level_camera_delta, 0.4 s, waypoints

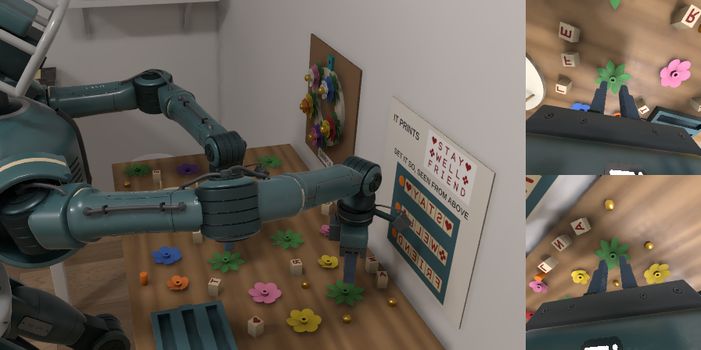R 174 697 896, 0 100 -1, -14 -1 -99, 22. L -66 695 994, 0 100 0, 35 0 -94, 22. Base. Camera 753, 1 48 88, 100 -1 0

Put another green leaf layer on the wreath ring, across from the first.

R500503500500500500500 L497543500500500500500 B500500500
